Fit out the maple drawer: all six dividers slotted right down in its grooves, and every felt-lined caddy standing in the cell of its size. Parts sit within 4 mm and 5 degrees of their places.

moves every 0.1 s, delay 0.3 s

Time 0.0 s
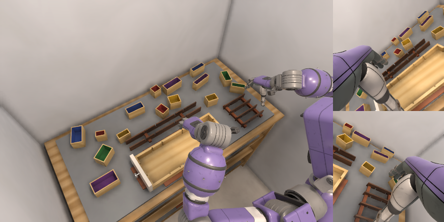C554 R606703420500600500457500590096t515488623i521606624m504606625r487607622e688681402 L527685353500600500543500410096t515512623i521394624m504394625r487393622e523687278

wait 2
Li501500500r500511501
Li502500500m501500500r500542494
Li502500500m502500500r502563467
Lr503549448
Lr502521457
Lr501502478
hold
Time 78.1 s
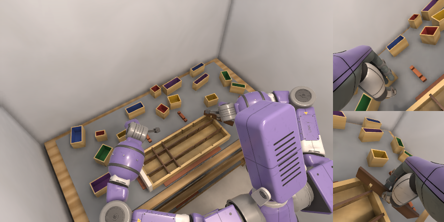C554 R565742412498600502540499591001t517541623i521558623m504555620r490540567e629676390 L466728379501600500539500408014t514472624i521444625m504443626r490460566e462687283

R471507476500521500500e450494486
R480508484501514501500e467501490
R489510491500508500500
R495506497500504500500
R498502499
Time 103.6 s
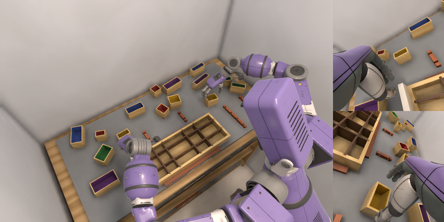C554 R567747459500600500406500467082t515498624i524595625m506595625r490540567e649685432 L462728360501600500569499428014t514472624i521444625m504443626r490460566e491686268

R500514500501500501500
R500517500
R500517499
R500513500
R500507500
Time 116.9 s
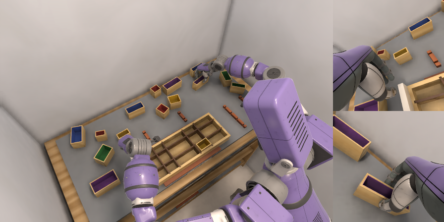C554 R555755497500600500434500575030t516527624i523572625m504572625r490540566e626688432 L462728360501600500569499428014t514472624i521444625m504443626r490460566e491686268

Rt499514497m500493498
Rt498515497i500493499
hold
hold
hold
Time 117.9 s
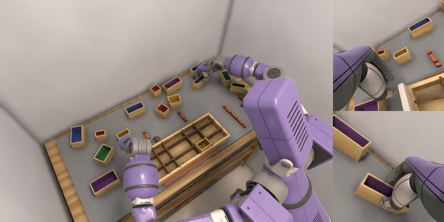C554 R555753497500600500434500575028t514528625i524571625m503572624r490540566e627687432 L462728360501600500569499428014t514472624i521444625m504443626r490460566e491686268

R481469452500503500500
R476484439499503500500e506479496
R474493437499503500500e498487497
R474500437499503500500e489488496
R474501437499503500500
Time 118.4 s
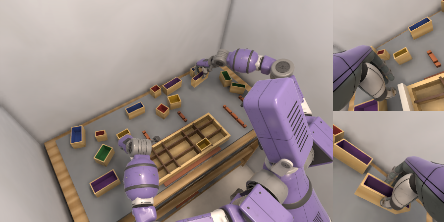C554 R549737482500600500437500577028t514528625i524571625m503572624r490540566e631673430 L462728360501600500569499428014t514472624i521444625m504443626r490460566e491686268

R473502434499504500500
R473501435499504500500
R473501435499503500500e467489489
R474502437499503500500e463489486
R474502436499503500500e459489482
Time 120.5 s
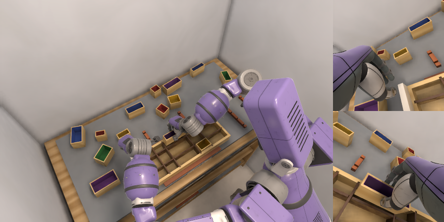C554 R510742390500600497450503587028t514528625i524571625m503572624r490540566e584667408 L462728360501600500569499428014t514472624i521444625m504443626r490460566e491686268

R500504501
R501504502
R501504502501500500500
R501505500503500500500
R501505498504500501500
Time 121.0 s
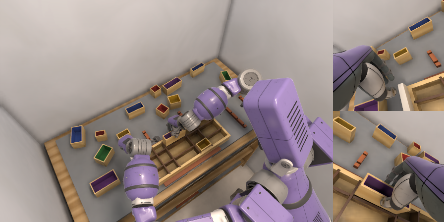C554 R510744391503599488449512585028t514528625i524571625m503572624r490540566e585669409 L462728360501600500569499428014t514472624i521444625m504443626r490460566e491686268

R501505497504500502500
R501505497504500502500
R500505497504500501500
R500506498
R500506499
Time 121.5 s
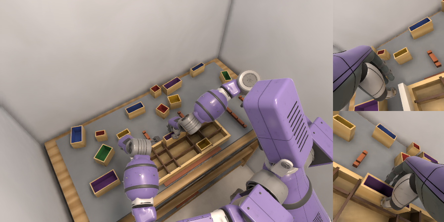C554 R510746391501600493449507586028t514528625i524571625m503572624r490540566e584669408 L462728360501600500569499428014t514472624i521444625m504443626r490460566e491686268

R500506500
R500506500
R500506500
R500506499501500500500
R500506499
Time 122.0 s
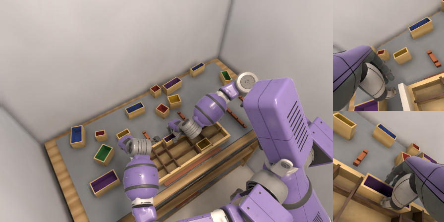C554 R510750390501600496449504586028t514528625i524571625m503572624r490540566e582671407 L462728360501600500569499428014t514472624i521444625m504443626r490460566e491686268

R501506499
R500506500
R500506500
R500504500501500501500
Re500505502
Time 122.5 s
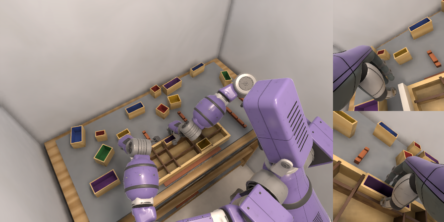C554 R510753390501600497449503586028t514528625i524571625m503572624r490540566e581673407 L462728360501600500569499428014t514472624i521444625m504443626r490460566e491686268

R500501500500500500500
R500501500
hold
Rt497491499i500505500m500504499
Rt498491499
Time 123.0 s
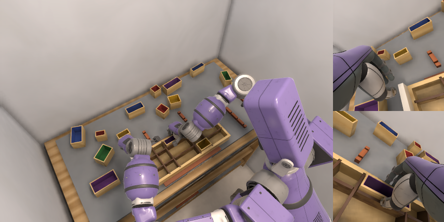C554 R510754390500600498449502586028t514528625i524570625m503572624r490540566e581675407 L462728360501600500569500428014t514472624i521444625m504443626r490460566e491686268

Rt498490499i500506500
Rt499494500i500507501m500506501
Rt500500501i500508501m500506501
Ri501508501
Rt500503500i501507500m500501500
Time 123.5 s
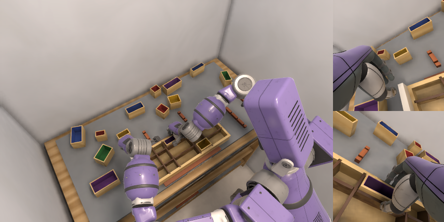C554 R510754390500600497449502586042t511518624i524574625m503576623r490540566e581675407 L462728360501600500569499428014t514472624i521444625m504443626r490460566e491686268

Ri502505500
Rt500502500i500499500
Rt500501500i499496500m500501501
hold
hold
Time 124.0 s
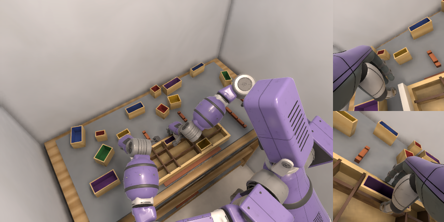C554 R510754390500600497449502586046t511520625i525583625m503580624r490540566e581675407 L462728360501600500569499428014t514472624i521444625m504443626r490460566e491686268

Rm501501501
R500497500 L497502505t501501500i503490500m502490499
R500489500 L493504514500501500500t501507500i503484500m502485499
R504478504i499500500 L486508527500502500500t501510500i502483500m502484500
R512469511500499500500t500501499i498500500m500499500e519478510 L479512541500503500500
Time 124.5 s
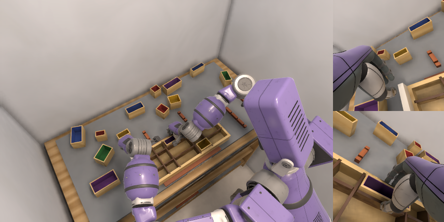C554 R511754390500600498449502586044t512521625i524579625m504581625r490540566e581674407 L461728360501600500569500428017t514473624i522441625m504441625r490460566e491686269

R525466521500497500500t500502499e532473518 L473516553500504501500
R539468532500495500500 L470518561500505501500
R549470540500494500500i499500500 L470521560500505501500
R553475542500494500500e569485530 L475526551500504501500
R554476543501494500500e574487524 L482528535
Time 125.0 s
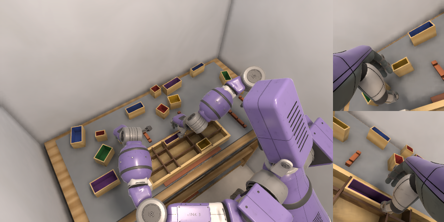C554 R520739398500600498446502584042t512523624i522579625m504580625r490540566e594664415 L450734382501600499565499424043t515482624i524424625m506425625r490460566e489688292

R554476542501494499500e577499521 L491526517
R554477542501494499500e579514518 L497518504501500501500
R554479542500494499500e579522512 L499509500
R553486542500494500500e574528505
R546495537500495500500
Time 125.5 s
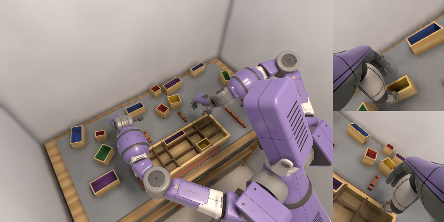C554 R547727419500600499437501578042t512523624i521579625m504580625r490540566e632662427 L443746397501600499562499421043t515483624i524424625m506425625r490460566e493695312

R534507527501496499500
R518514515
R507515506
R502508501500500500500
hold
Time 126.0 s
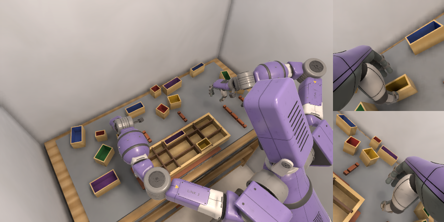C554 R568726435500600500431500573042t512523624i521579625m504580625r490540566e660674427 L443747397500600500562500421043t515483624i524424625m506425625r490460566e492695312

R500500500
hold
L500502500
L500505500
L501510500
L501516500e501504500
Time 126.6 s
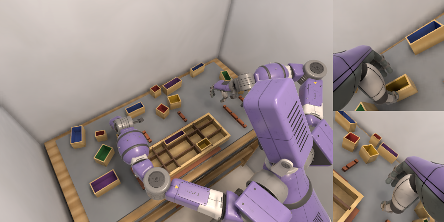C554 R568728435500600500431500573042t512523624i521579625m504580625r490540566e660675427 L443747397500600500562500421043t515483624i524424625m506425625r490460566e492695312

L500518500500501500500
L499515500
L500511500
hold
hold
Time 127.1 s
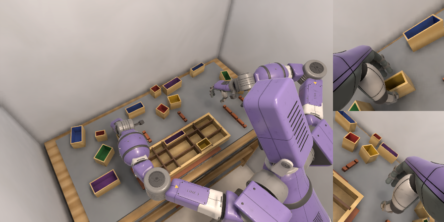C554 R568728435500600500431500573042t512523624i521579625m504580625r490540566e660675427 L443753397500600500561500421043t515483624i524424625m506425625r490460566e493698313

hold
Lt501494500i497504500m498505500
Lt500494502i499503501m498504501
Lt501487499i500508499m498507498
Lt501485498i501508499m499507498
Lt501485497i500507498m500507497
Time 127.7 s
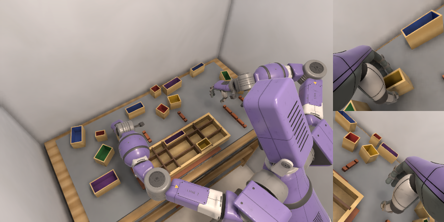C554 R568728435500600500431500573042t512523624i521579625m504580625r490540566e660675427 L443755397500600500561500421038t515480624i522426625m505427626r490460566e493699313

Lt500485497i500507498m500507497
Lt499485497
Lt498485497
Lt498484496i499507499
Lt499484496m501507498
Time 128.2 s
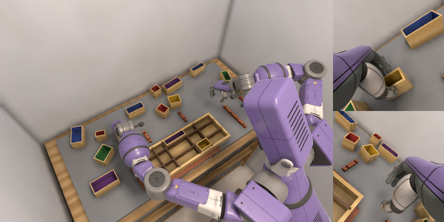C554 R568728435500600500431500573042t512523624i521579625m504580625r490540566e660675427 L443755397500600500561500421028t516474625i523431625m503431624r490460566e493699313

Lt501484496
hold
L500499500
L500491500
L501481500
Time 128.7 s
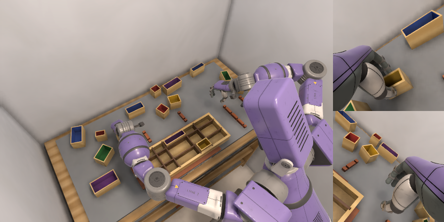C554 R568728435500600500431500573042t512523624i521579625m504580625r490540566e660675427 L443755397500600500561500421028t514474625i523431625m504430625r490460566e493699313

L506467501
L515460501
L534461503e495477485
L553470505e496478482
L565482507
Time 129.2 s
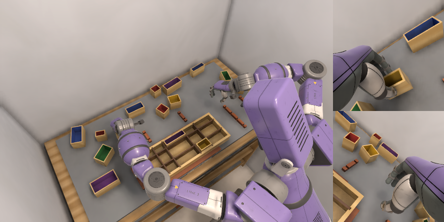C554 R568728435500600500431500573042t512523624i521579625m504580625r490540566e660675427 L444746397500600500561500421028t514474625i523431625m504430625r490460566e492693310

L569492507500499499500
L572499507
L572499507e502494507
L571499508e504493515
L572500508499500498500e506493521
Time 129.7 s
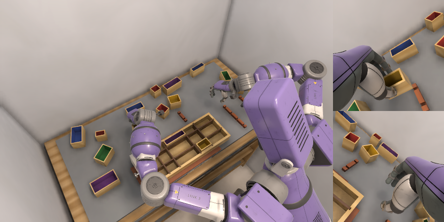C554 R568728435500600500431500573042t512523624i521579625m504580625r490540566e660675427 L473735400500600500562500421028t514474625i523431625m504430625r490460566e491686305

L571500508e508495526
L569500507e511496531
L566502507e513497533
L557504506e513497530
L542508504
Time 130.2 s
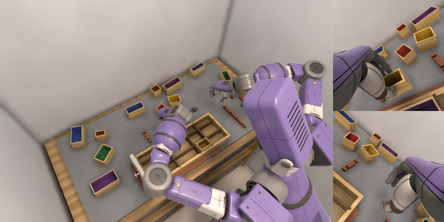C554 R568728435500600500431500573042t512523624i521579625m504580625r490540566e660675427 L510735403501600500562499421028t514474625i523431625m504430625r490460566e494683316

L525510502500500499500
L511507501
hold
L500500501
hold
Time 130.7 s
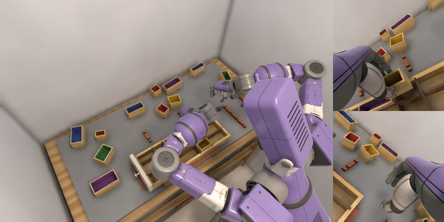C554 R568728435500600500431500573042t512523624i521579625m504580625r490540566e660675427 L532738405502600500562499421028t514474625i523431625m504430625r490460566e499684326

L500500500
L499502500499501498500
L498504501498501496500
L498505502498501496500
L498506502498501496500
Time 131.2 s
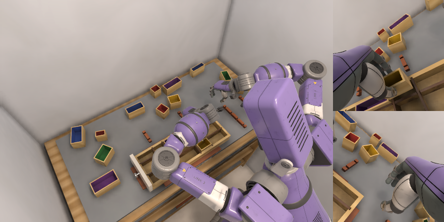C554 R568728435500600500431500573042t512523624i521579625m504580625r490540566e660675427 L532738405502600500562498421028t514474625i523431625m504430625r490460566e499684326

L498506501498501496500
L498506501498501495500
L498506501498501496500
L499506501
L500506500
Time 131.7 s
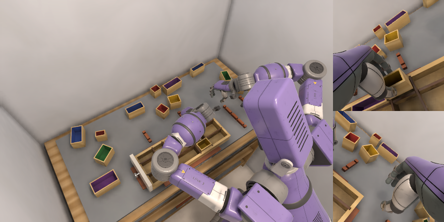C554 R568728435500600500431500573042t512523624i521579625m504580625r490540566e660675427 L532741406510599496560491420028t514474625i523431625m504430625r490460566e498687325

L499505500
L498504500
L498504500501500501500
L500505500502500502500
L502505499502500503500
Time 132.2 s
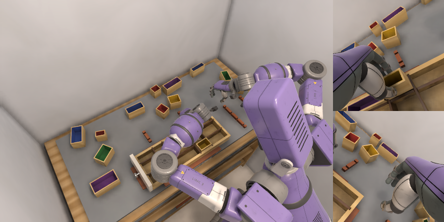C554 R568728435500600500431500573042t512523624i521579625m504580625r490540566e660675427 L531744406512599494559488420028t514474625i523431625m504430625r490460566e498689325

L504505499502500504500
L504505498502500505500
L503505499
L501506499501500502500
L500506500
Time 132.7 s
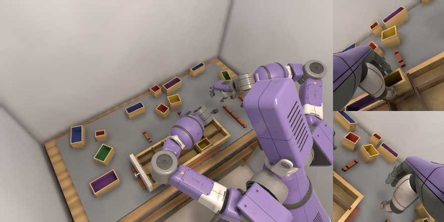C554 R568728435500600500431500573042t512523624i521579625m504580625r490540566e660675427 L532746406508600497559493420028t514474625i523431625m504430625r490460566e498690326

L500506500
L501506500e500500500
L501506499
L500505500
L500506500501500501500
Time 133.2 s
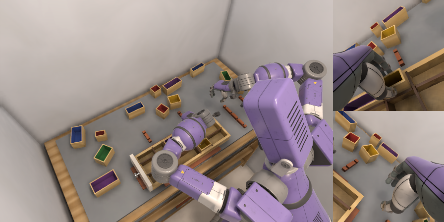C554 R568728435500600500431500573042t512523624i521579625m504580625r490540566e660675427 L532749405505600498560496420028t514474625i523431625m504430625r490460566e498691326

L500506500
L501506499
L501506500
L500505500
hold
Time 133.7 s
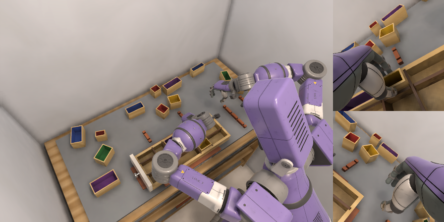C554 R568728435500600500431500573042t512523624i521579625m504580625r490540566e660675427 L532752405504600499560497420028t514474625i523431625m504430625r490460566e499693326

hold
Lt500489497i500503499m500504499
Lt498509500i500495500m500496500
Lt498510500m500497499
Lt498511500i499495500m501496499
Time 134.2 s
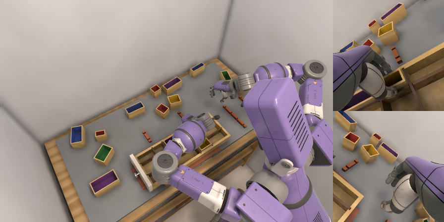C554 R568728435500600500431500573042t512523624i521579625m504580625r490540566e660675427 L532754405504600499560497420028t514474625i523431625m504430625r490460566e499693326

Lt499506499i500495500m500495500
Lt499500500i500494500m500494501
Lt500497500i501494500
Lt500496500i501497500
Li500501501m500498501
